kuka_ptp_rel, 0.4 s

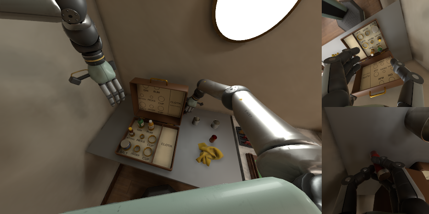R joints 79 22 -127 32 -42 45 -52, 693 -296 65, 5 35 -94, -99 14 0, 17, tips 0 -9 141, 23 0 143, 0 26 148, -23 -5 141. L joints 141 26 -123 105 -72 41 18, 504 149 458, 0 -1 -100, 81 59 0, 73, tips 0 46 145, 23 -44 146, 0 -45 147, -23 -44 146. Torso joints 861. Base. Head -8 48. Camera 135 -11 766, 66 -9 -75, -14 -99 0

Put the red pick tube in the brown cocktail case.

R: PTP_REL {A1 4.11, A2 7.52, A3 1.50, A4 8.63, A5 -2.87, A6 -2.72, A7 -3.18}
R: GRIP(2.2)
R: SET_index({index_x 0.0, index_y -1.3, index_z 0.4})
L: PTP_REL {A1 0.04, A2 -0.01, A3 0.07, A4 0.08, A5 -0.01, A6 0.00, A7 0.11}
L: GRIP(72.8)
